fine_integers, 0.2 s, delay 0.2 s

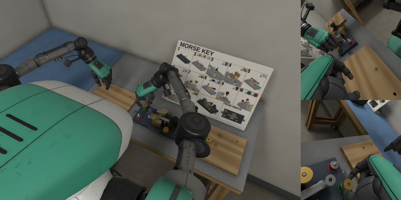R 520 86 51, 0 0 -100, -52 85 0, 10, tips 12 29 124, 17 64 125, 7 45 69, -10 42 61, -22 41 56. L 502 301 93, 0 0 -100, 6 100 0, 15, tips 15 -25 124, 15 -68 126, 6 -43 74, -10 -40 66, -21 -39 59. Base. Camera -45 -220 849, 58 28 -77, 44 -90 1
52033,8582,5146,8476,-30230,-3,1035,1222,2902,12394,1703,6402,12510,667,4473,6911,-1023,4226,6149,-2164,4089,5600,50165,30064,9312,-962,-31379,-70,1543,1475,-2536,12444,1491,-6848,12560,643,-4309,7397,-1012,-3997,6588,-2110,-3946,5899,0,0,0

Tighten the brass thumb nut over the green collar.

52034,8556,5190,8466,-30234,1,1726,1452,2474,12397,1653,6873,12505,665,4469,6917,-1023,4224,6152,-2141,4091,5610,50154,30044,9327,-962,-31380,-73,1513,1457,-2517,12444,1470,-6827,12557,632,-4323,7422,-1014,-3968,6522,-2089,-3947,5908,-1,-16,-5
